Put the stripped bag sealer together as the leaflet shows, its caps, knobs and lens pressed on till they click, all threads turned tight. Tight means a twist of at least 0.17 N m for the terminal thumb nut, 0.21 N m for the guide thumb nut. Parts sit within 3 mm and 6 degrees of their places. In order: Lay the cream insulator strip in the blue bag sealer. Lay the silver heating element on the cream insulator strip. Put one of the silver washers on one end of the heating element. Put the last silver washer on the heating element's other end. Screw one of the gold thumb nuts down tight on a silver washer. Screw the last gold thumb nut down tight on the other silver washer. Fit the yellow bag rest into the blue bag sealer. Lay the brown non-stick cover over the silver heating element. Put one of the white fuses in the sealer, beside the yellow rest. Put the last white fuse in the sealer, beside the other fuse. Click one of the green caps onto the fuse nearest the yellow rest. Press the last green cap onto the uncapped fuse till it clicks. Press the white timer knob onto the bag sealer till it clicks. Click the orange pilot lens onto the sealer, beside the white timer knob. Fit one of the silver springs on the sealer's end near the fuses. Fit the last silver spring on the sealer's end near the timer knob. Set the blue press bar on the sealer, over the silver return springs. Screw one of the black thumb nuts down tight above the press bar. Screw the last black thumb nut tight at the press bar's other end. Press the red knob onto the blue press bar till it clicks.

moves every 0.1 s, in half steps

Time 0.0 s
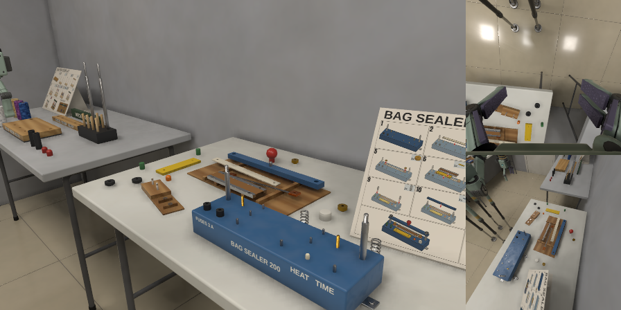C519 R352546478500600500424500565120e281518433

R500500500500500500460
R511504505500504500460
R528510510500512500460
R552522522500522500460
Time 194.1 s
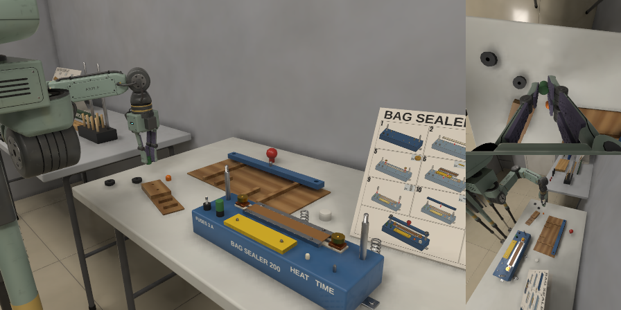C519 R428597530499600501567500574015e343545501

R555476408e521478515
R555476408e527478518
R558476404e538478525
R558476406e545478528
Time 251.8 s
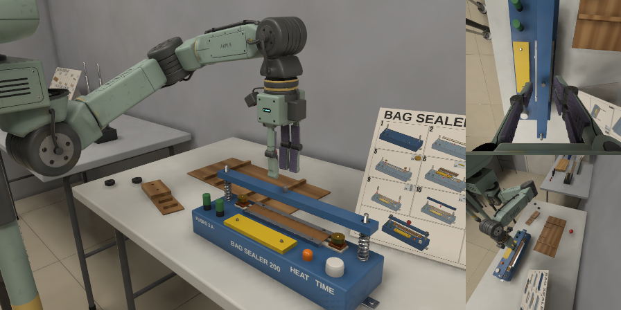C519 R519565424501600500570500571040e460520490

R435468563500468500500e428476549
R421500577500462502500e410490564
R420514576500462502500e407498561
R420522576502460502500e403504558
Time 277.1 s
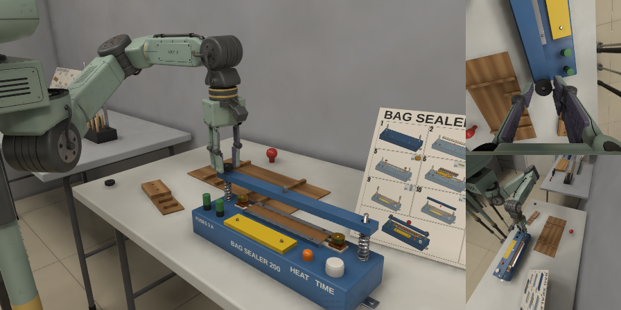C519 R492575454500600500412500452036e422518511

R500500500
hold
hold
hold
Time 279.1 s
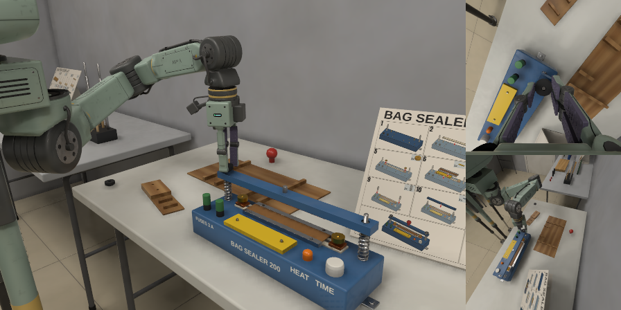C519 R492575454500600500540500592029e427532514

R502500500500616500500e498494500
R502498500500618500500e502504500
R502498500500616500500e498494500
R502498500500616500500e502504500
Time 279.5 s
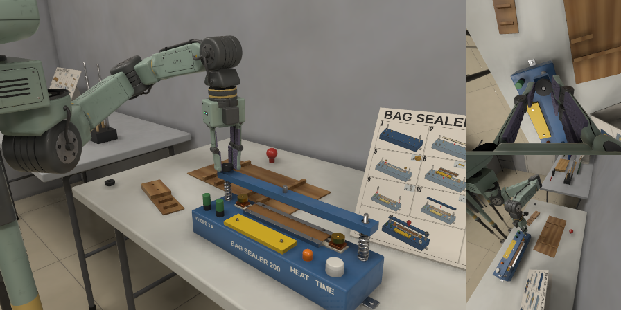C519 R492575454500600500594500534029e427532514

R502498500500618500500e498494500
R502498500500616500500e502502500
R502498500500616500500e498494500
R502498500500618500500e502504500
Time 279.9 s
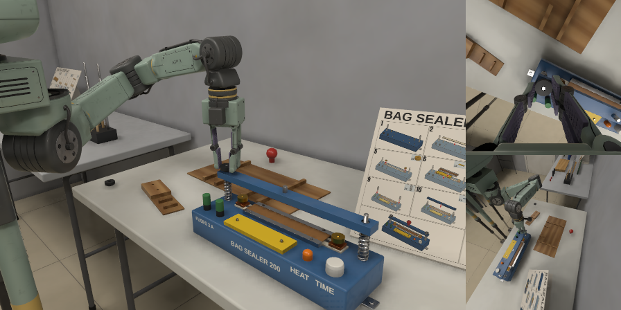C519 R492575454500600500588500453029e427531515

R502498500500616500500e498492498
R502498500500616500500e502502500
R502498500500618500500e498494500
R502498498500616500500e504506501
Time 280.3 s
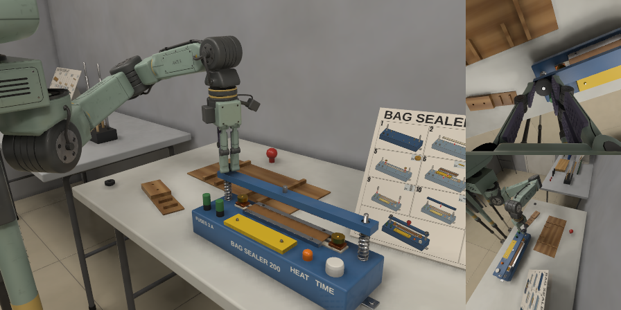C519 R492575454500600500526500403029e427532515

R500498498500618500500e512526503
R500498498500620500500e518540504
R500498500500594500500
R500498500500548500500
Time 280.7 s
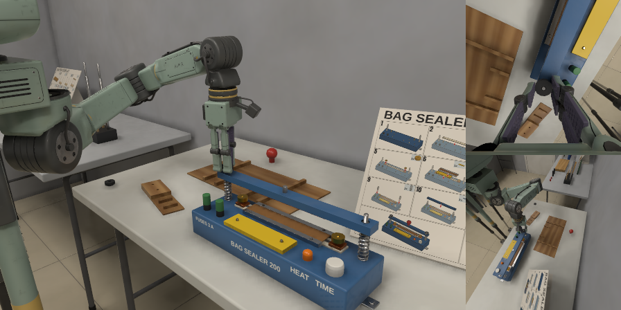C519 R492575454500600500451500413029e430538515

R500498500500514500500
hold
hold
R500498500500500500510
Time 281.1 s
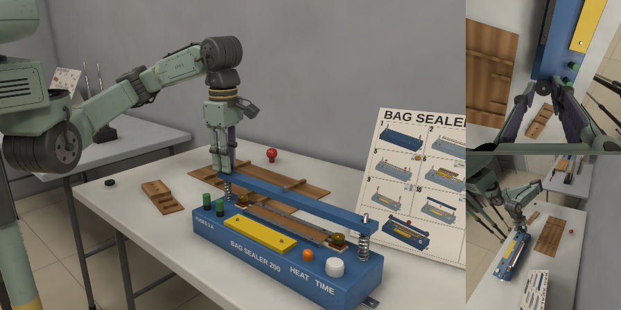C519 R492575454500600500445500416029e430539515

R500498500500500500507
hold
hold
R500500500500474500500
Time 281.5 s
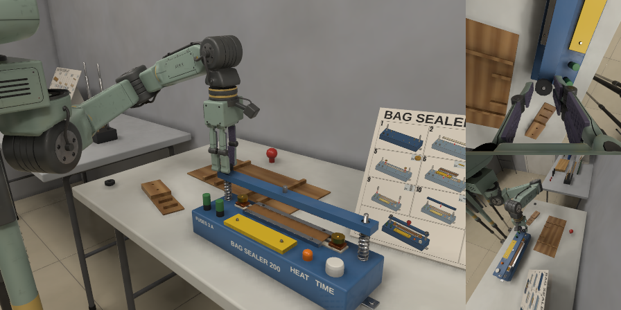C519 R492575454500600500445500416036e430538515

R500500500500430500500e488470497
R500500500500398500500
R500500500500384500500e479452495
R500500500498386500500
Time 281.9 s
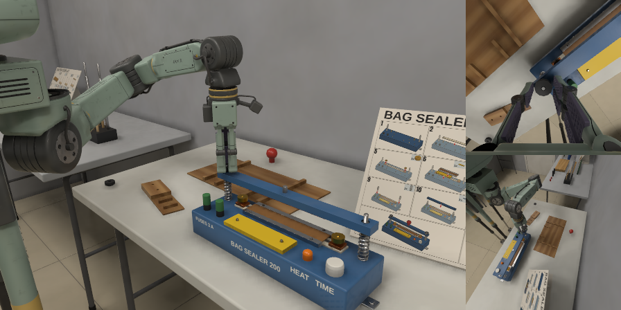C519 R492575454500600500514500401036e427531514

R500500500500386500500e477448491
R500500500500382500500
R500498500500382500500e489472493
R500500500500384500500
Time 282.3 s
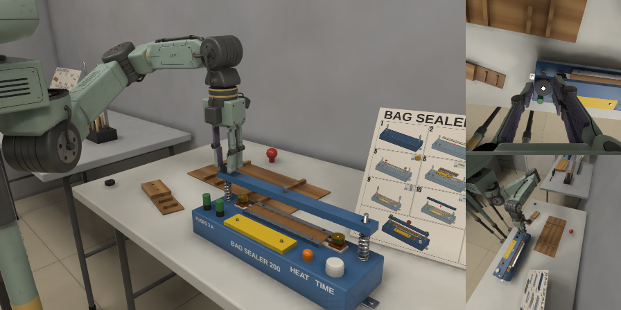C519 R492575454500600500577500436036e424523513

R500500500500386500500e498498500
R500500500500382500500e498498500
R500500500500386500500e503510503
R500500500500386500500
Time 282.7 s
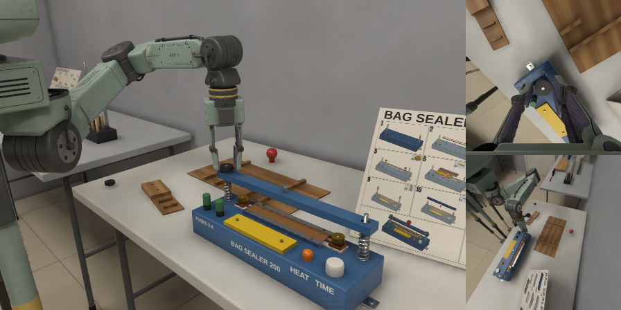C519 R492575454500600500598500522036e424522512

R500500498500384500500e500500500
R500498500500382500500e500502500
R500500500500384500500e502506502
R500500502500382500500e498498500
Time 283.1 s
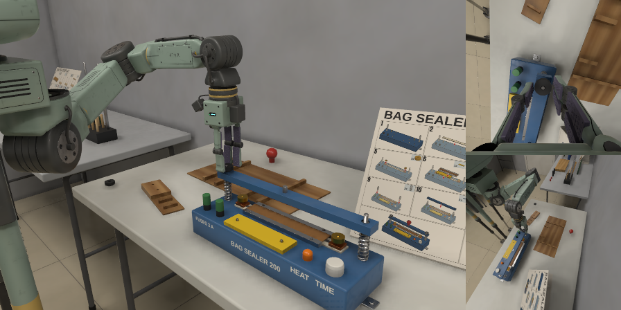C519 R492575454500600500558500582036e424522512

R500500500500384500500e500496498
R500500500500386500500e504506501
R500500500500382500500e500498500
R500500500500384500500e500502500
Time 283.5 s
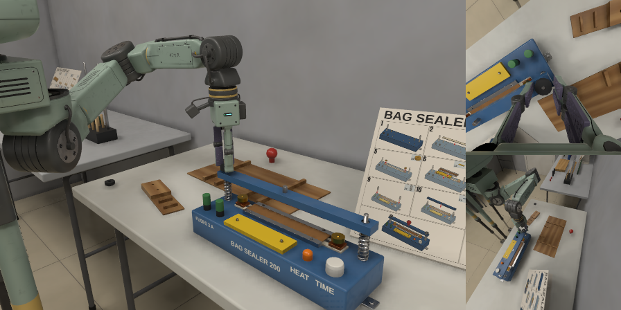C519 R492575454500600500469500595036e424522512

R500500500500384500500e498496498
R500500500500384500500e502504500
R500500500500384500500e502504502
R500500500500384500500e502506502
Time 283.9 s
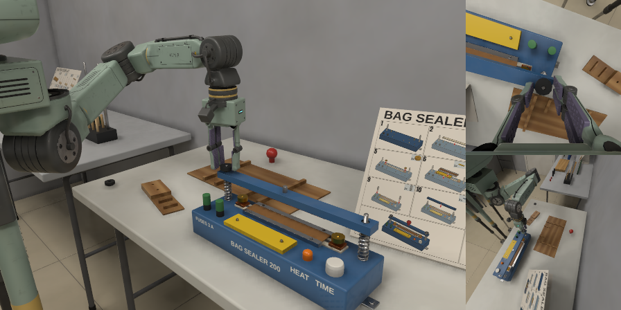C519 R492575454500600500409500541036e424522512

R500500500500384500500e500500500
R500500500500384500500e498496500
R500500500500382500500
R500500500500410500500
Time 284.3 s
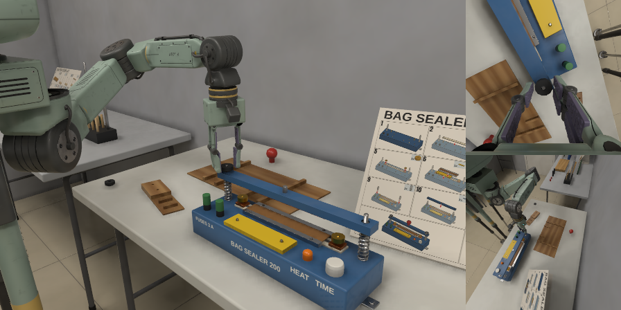C519 R492575454500600500404500472036e423521512

R500500500500450500500
hold
hold
R500500500500502500484
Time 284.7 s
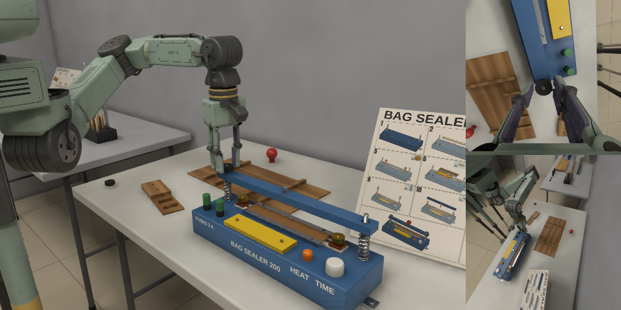C519 R492575454500600500413500451036e422518511

hold
hold
hold
hold
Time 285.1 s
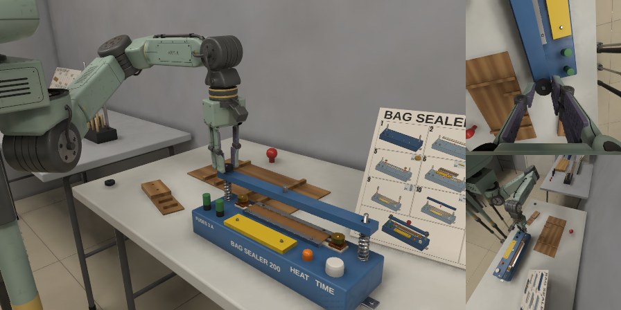C519 R492575454500600500412500452030e422518511

hold
hold
hold
R500500500500524500500
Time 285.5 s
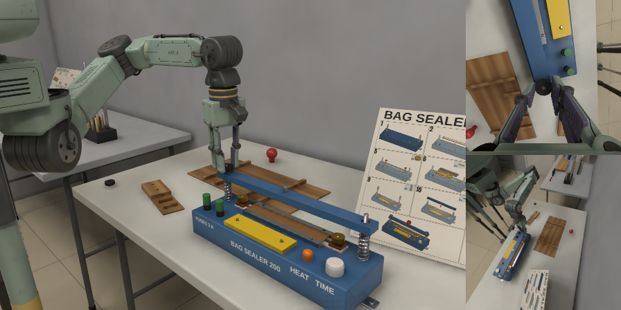C519 R492575454500600500412500453029e422518511

R500500500500568500500
R500500500500602500500
R500500500500614500500e518548512
R500500500500616500500
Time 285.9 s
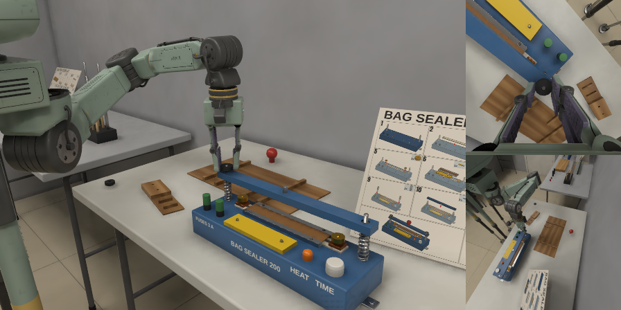C519 R492575454500600500402500521029e426527513

R500500500500618500500e515540507
R500500500500618500500e505516503
R500498500500616500500e502506502
R500498500500618500500e498496500
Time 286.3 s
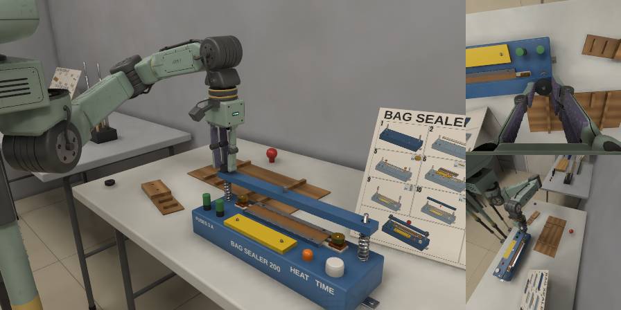C519 R492575454500600500450500587029e427531514

R500498502500618500500e500502500
R500498502500614500500e496494499
R500498502500616500500e500504502
R500498502500614500500e498496500
